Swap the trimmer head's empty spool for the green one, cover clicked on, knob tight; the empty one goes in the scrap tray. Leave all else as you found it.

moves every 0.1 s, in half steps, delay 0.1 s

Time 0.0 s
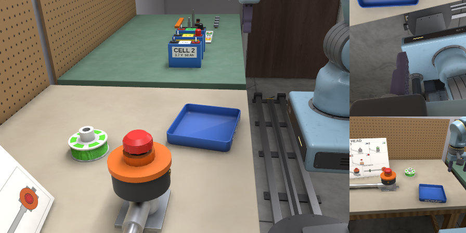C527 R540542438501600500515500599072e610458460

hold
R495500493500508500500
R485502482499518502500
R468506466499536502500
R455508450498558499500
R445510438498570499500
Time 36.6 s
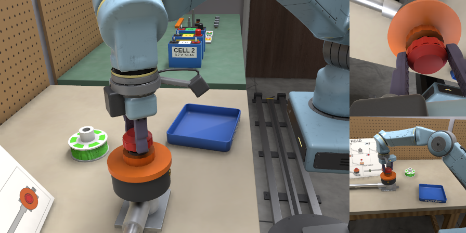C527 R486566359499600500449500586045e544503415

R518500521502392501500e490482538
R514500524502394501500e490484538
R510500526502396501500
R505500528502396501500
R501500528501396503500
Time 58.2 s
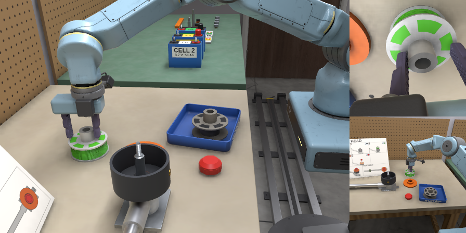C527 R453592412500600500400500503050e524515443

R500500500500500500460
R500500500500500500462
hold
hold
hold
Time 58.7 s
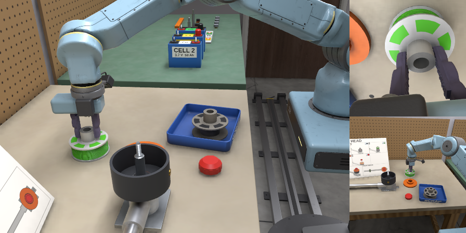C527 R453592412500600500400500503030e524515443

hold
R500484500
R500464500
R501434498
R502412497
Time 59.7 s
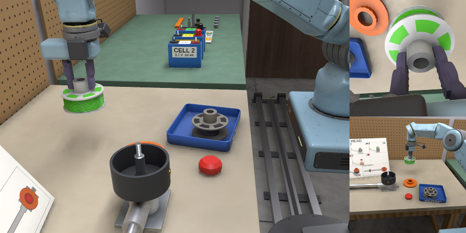C527 R456558409500600500400500503030e530505441

R527406464
R533412457
R538416448
R543426439
R550438431
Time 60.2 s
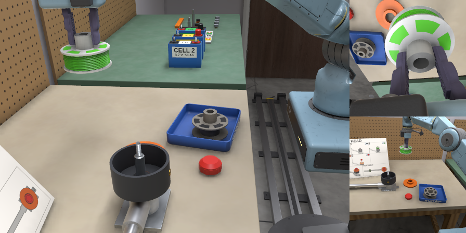C527 R464533397500600500400500503030e535502433

R555456425
R557476422
R554500423
R551522425
R546548434
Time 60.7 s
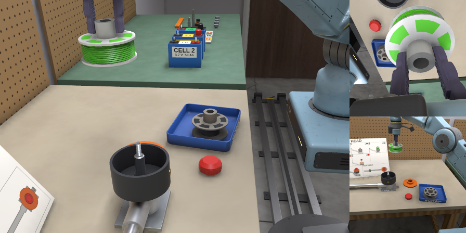C527 R479527377500600500400500503030e542500421

R539566446498500499500
R529582461
R518588471
R510574483
R504554493
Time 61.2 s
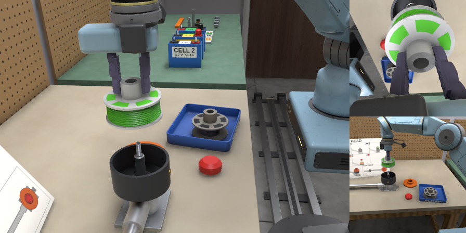C527 R487547365500600500400500503030e548495419

R501536498
R500524500
R500512500
hold
hold
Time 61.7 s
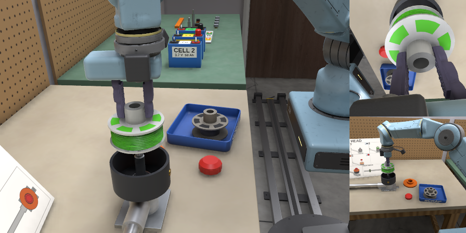C527 R488555364500600500400500503030e547496419

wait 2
R499502502
R499506502
R500508500
R500510500
R500510500
R500510500
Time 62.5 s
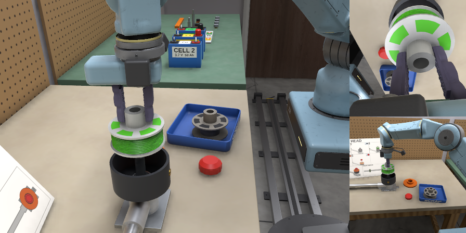C527 R487557364500600500400500503030e547496420

R500510500
R500512500
R500512500
R500510500
R500510500
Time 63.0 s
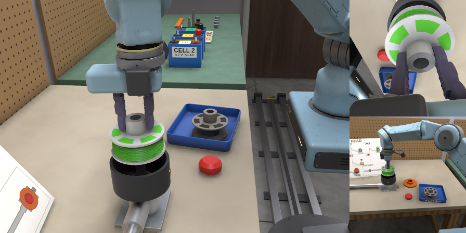C527 R487560364500600500400500503030e546497420

R500510500
R500510500
R502510501
R501512498
R501510498
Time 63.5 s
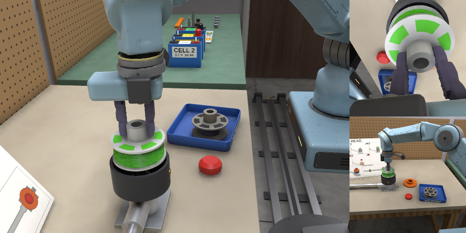C527 R488563364500600499400500503030e546497420

R500510500
R500510500
R500512500
R500512500
R500510500
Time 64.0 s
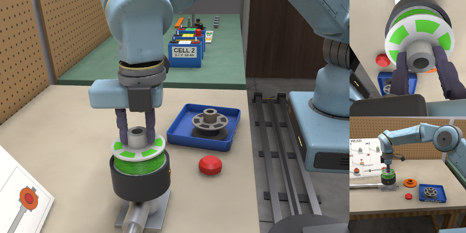C527 R488566364500600500400500503030e546498419

R500510500
R500512500
R500512500
R500510500
R500510500
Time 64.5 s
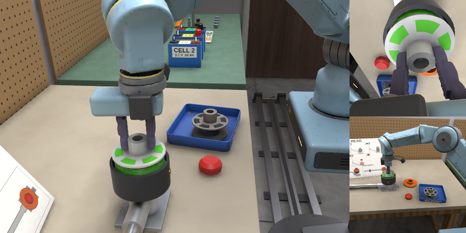C527 R488569364500600500400500503030e545499419

R500510500
R500510500
R500510500
R500510500
R500508500
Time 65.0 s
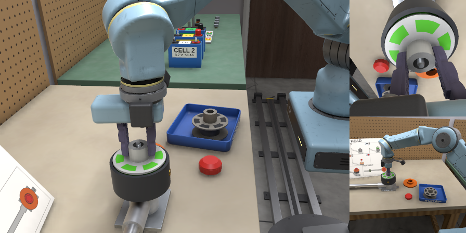C527 R488572364500600500400500503030e544499419

R500506500
R500506500
R500506500
R500508500
R500512500
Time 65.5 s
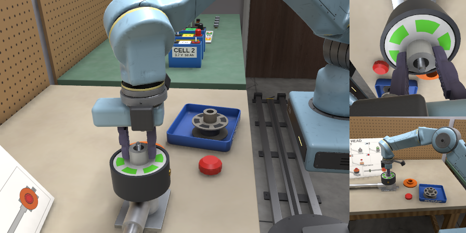C527 R488574364500600499400500503030e544500419

R500500500
hold
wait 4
R500500500500500500520
hold
hold
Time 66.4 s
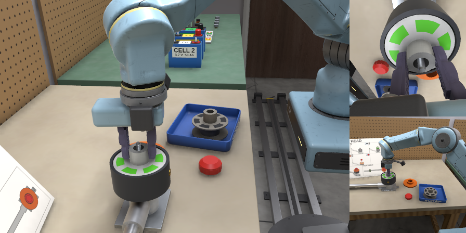C527 R488574364500600500400500503030e544500419

hold
hold
hold
R503492499
R507480499
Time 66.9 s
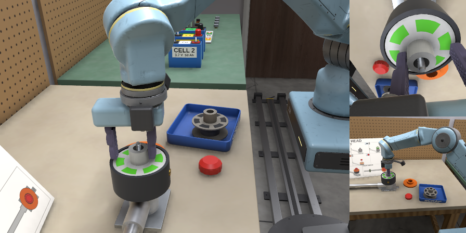C527 R488573364500600500400500503050e544500419

R507464499500500500522
R503450502
R500456509
R500474521
R499502538
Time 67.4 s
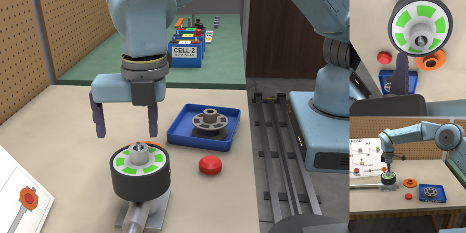C527 R489563366500600499400500503072e547496420

R498526561
R497542576
R497554580
R497560580
R498564581502500501500
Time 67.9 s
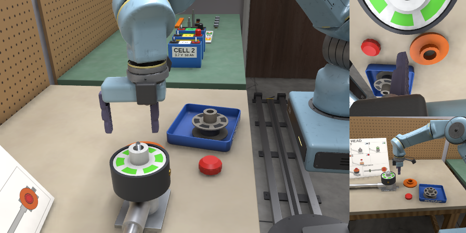C527 R488573384500600499400500503072e546490430

R498562577
R498562574
R497552560
R499536538
R502520522
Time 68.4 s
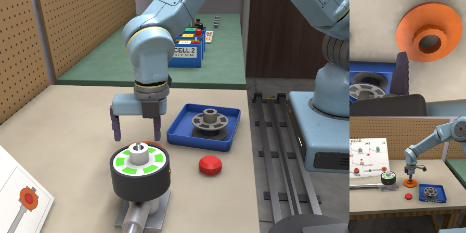C527 R488589403500600500400500503072e543490440

hold
hold
hold
R498514499
R497530501
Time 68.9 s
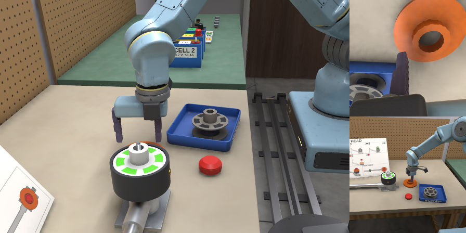C527 R488591405500600500400500503072e542491441

R498536499
R498530499
R496520500
R493510501
R495502502
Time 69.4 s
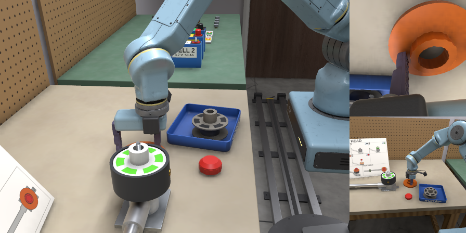C527 R487598405500600500400500503072e539495440

hold
hold
R500500500500500500460
R500500500500500500460
R500500500500500500460
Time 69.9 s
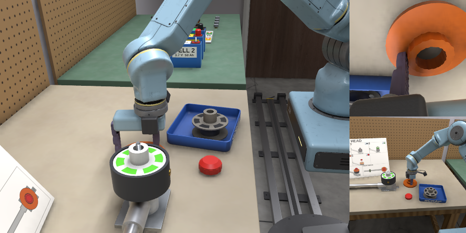C527 R486598405500600500400500503068e538495440

R500500500500500500460
R500500500500500500460
R500500500500500500490
R500500500500500500490
R500500500500500500490
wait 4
R500484500
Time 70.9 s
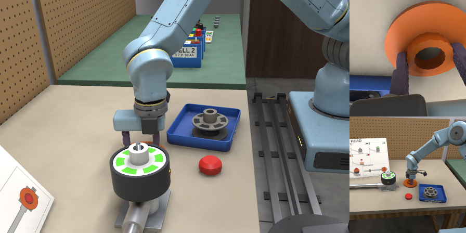C527 R486598405500600500400500503050e538495440

R501462498
R502430492
R501406482
R502398467
R506404453
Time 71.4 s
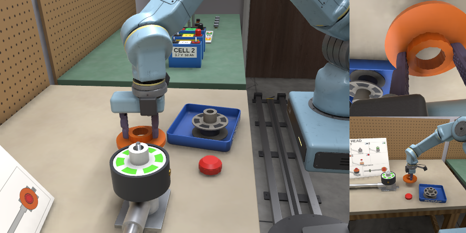C527 R486584403500600500400500503050e543489441

R507414433
R509426418
R510448405
R509466402
R509482406
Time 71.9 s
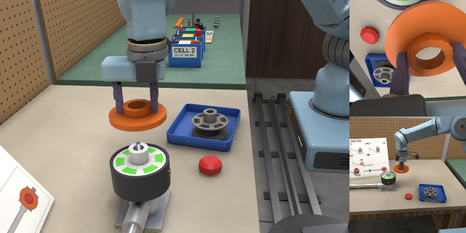C527 R488563384500600500400500503050e549487432

R508496420
R504506443
R502510464498500499500
R502506485
hold
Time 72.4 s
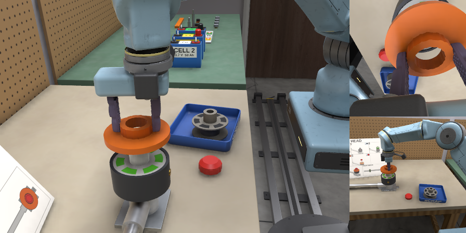C527 R490562365500600500400500503050e547495420

hold
hold
hold
R500502500
R498504499
R500508500
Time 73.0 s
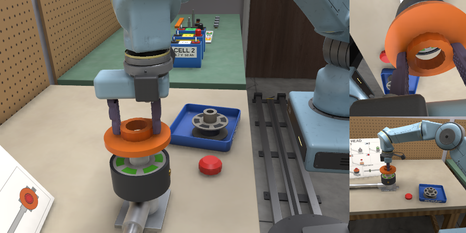C527 R490562364500600500400500503050e547495420

R500510500
R500510500
R500512500
R500512500
R499510502
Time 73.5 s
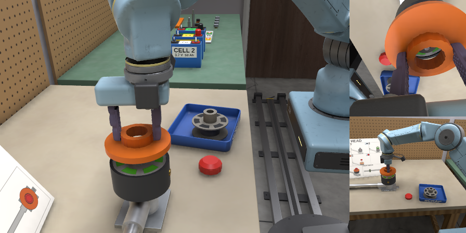C527 R490565364500600500400500503050e547496420

R499510502
R500510500
R501512498
R500512500
R500510500
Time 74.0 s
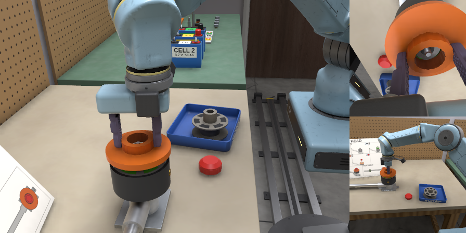C527 R490568364500600500400500503050e546497420

R500510500
R500512500
R500512500
R500510500
R500510500
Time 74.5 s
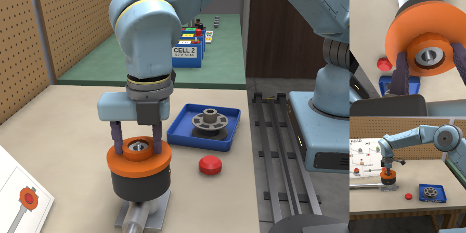C527 R490571364500600500400500503050e545498420

R500510500
R500508500
R500506500
R500506500
R500510500
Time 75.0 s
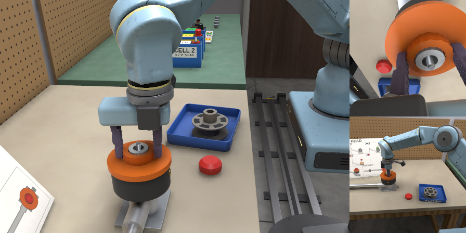C527 R490573364500600500400500503050e545498419

R500512500
R500500500
hold
R500500500500500500500
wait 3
R500502500
R500506500
R500510500
R500514500
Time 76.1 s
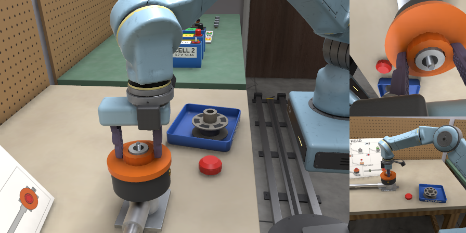C527 R490573364500600500400500503050e545498419

R500518500
R500522500
R500524500
R500528500
R500530500
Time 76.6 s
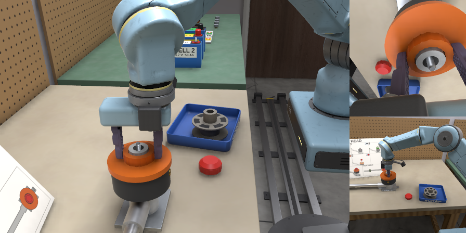C527 R490574364498600499400498503050e545498419

R500534500
R500536500
R498502499502500497500
hold
hold
R498502499498500499500
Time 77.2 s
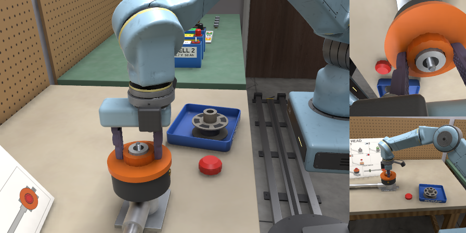C527 R490574364499600500400499503050e546498419

hold
hold
R500500500499502497500
R500498500
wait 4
R500498500499500497500
hold
hold
hold
R500500500499500497522
hold
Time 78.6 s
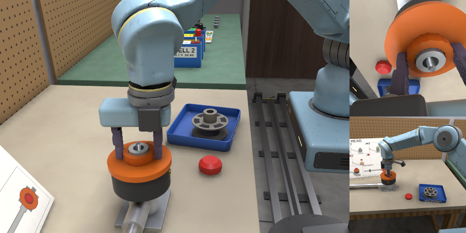C527 R490574364499600500400499503050e545498419

hold
hold
R500498500
R503484499
R506468501500500500493
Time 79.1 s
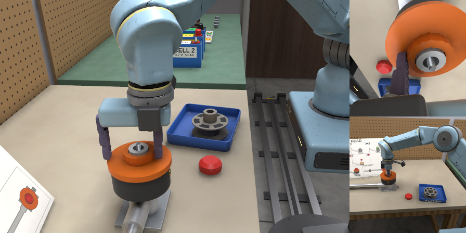C527 R490573364500600500400500503072e545498420

R508454502
R507450504
R515464510
R529484523
R547508540
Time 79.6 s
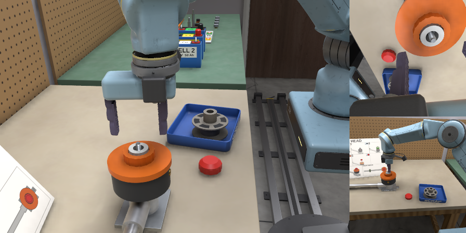C527 R493563366500600500400500503065e549493422

R562526553
R568540558
R568550558
R566560557
R562562553
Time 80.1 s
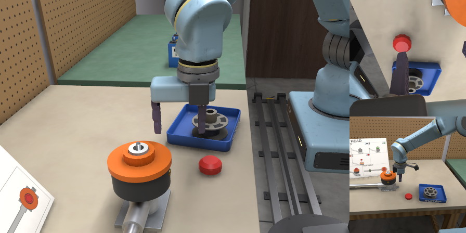C527 R511573381500600499400500503065e558480432

R554568546
R548568541
R531556526
R514538512
R504520505
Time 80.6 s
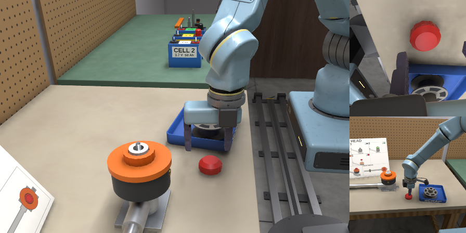C527 R523589391500600499400500503065e559478434

hold
hold
hold
R498510499
R498520499
R500530500
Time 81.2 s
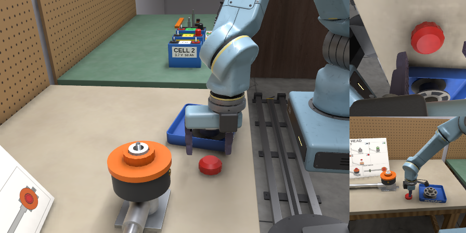C527 R523591392500600499400500503065e558479433

R500538500
R499534502
R499524502
R496512500
R491508500
